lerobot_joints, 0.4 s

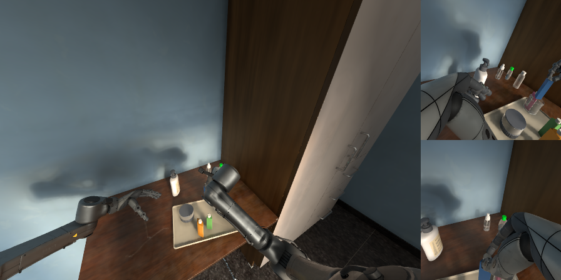R joints 21 19 -23 122 -1 -96 79, 625 -195 215, 29 36 -89, 79 -61 1, 0, tips 17 40 134, 17 66 135, 7 47 71, -11 45 62. L joints 53 47 -80 73 -19 30 144, 650 71 143, -36 -73 -57, -90 44 0, 104, tips 9 10 133, 25 -112 135, 6 -113 135, -11 -113 131. Torso joints 787. Base. Camera 141 -31 742, 82 -31 -48, -35 -94 0
{"right_j1.pos": 20.7, "right_j2.pos": 19.2, "right_j3.pos": -22.7, "right_j4.pos": 122.3, "right_j5.pos": -0.7, "right_j6.pos": -95.6, "right_j7.pos": 78.8, "right_grip.pos": 0, "right_thumb_x.pos": 16.9, "right_thumb_y.pos": 40.5, "right_thumb_z.pos": 134.1, "right_index_x.pos": 16.7, "right_index_y.pos": 65.8, "right_index_z.pos": 135.1, "right_middle_x.pos": 7.2, "right_middle_y.pos": 47.3, "right_middle_z.pos": 71.5, "right_ring_x.pos": -10.7, "right_ring_y.pos": 44.7, "right_ring_z.pos": 62.4, "left_j1.pos": 52.6, "left_j2.pos": 47.1, "left_j3.pos": -80.3, "left_j4.pos": 72.9, "left_j5.pos": -18.7, "left_j6.pos": 30.3, "left_j7.pos": 144.3, "left_grip.pos": 100, "left_thumb_x.pos": 8.8, "left_thumb_y.pos": 9.9, "left_thumb_z.pos": 133.1, "left_index_x.pos": 24.9, "left_index_y.pos": -112.5, "left_index_z.pos": 134.8, "left_middle_x.pos": 6.5, "left_middle_y.pos": -112.6, "left_middle_z.pos": 135.3, "left_ring_x.pos": -11.4, "left_ring_y.pos": -113.2, "left_ring_z.pos": 131.3, "t1.pos": 786.8, "forward.pos": 0.0, "left.pos": 0.0, "turn_left.pos": 0.0}

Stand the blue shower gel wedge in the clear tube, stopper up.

{"right_j1.pos": 21.8, "right_j2.pos": 35.2, "right_j3.pos": -11.4, "right_j4.pos": 118.5, "right_j5.pos": 43.6, "right_j6.pos": -79.2, "right_j7.pos": 46.2, "right_grip.pos": 0, "right_thumb_x.pos": 18.7, "right_thumb_y.pos": 56.1, "right_thumb_z.pos": 128.2, "right_index_x.pos": 18.9, "right_index_y.pos": 50.3, "right_index_z.pos": 130.0, "right_middle_x.pos": 7.2, "right_middle_y.pos": 48.3, "right_middle_z.pos": 67.6, "right_ring_x.pos": -10.7, "right_ring_y.pos": 47.1, "right_ring_z.pos": 60.2, "left_j1.pos": 52.6, "left_j2.pos": 47.1, "left_j3.pos": -80.3, "left_j4.pos": 72.8, "left_j5.pos": -18.6, "left_j6.pos": 30.3, "left_j7.pos": 144.3, "left_grip.pos": 100, "left_thumb_x.pos": 8.8, "left_thumb_y.pos": 9.9, "left_thumb_z.pos": 133.1, "left_index_x.pos": 24.9, "left_index_y.pos": -112.5, "left_index_z.pos": 134.8, "left_middle_x.pos": 6.5, "left_middle_y.pos": -112.5, "left_middle_z.pos": 135.3, "left_ring_x.pos": -11.4, "left_ring_y.pos": -113.2, "left_ring_z.pos": 131.3, "t1.pos": 786.9, "forward.pos": -0.1, "left.pos": 0.0, "turn_left.pos": 0.0}
